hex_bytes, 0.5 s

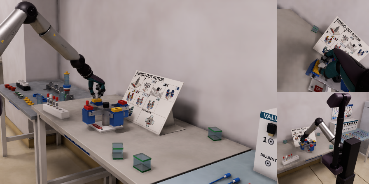R -220 437 1725, 1 100 4, 81 -3 58, 12, tips 15 34 124, 23 61 125, 6 61 125, -11 42 56, -22 42 51. Base. Camera 589, 1 23 97, 100 -3 0

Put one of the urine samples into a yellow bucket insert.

7FF8007DB800800800D247F976682181285B80A7F8859817800800800800800800800800800
